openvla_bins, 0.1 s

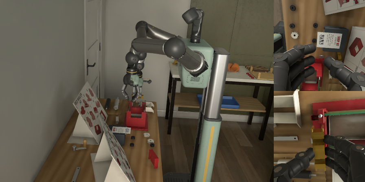R 1 28 2018, -5 88 47, -4 47 -88, 13, tips 0 -16 144, 23 15 146, 0 15 146, -23 15 146. L -36 38 1609, -5 93 36, -100 -6 1, 14, tips 0 17 145, 23 -15 146, 0 -15 146, -23 -15 146. Base. Camera 909, 6 -93 -35

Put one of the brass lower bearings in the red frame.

127 134 130 124 127 129 0 128 128 128 128 128 128 128 128 128 128 128 128 128 128 128 128 128 128 29 128 128 128 128 128 128 128 128 128 128 128 128 128 128 128
